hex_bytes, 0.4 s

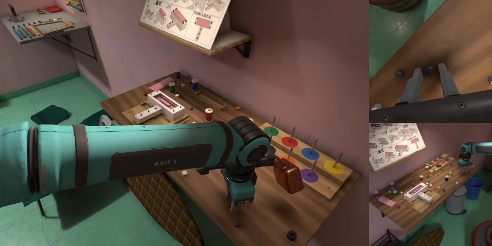R 114 568 359, -1 100 0, -16 0 99, 29. Camera 588, -2 63 78, 100 3 0

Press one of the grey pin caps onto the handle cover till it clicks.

7FF801819800800800BBB
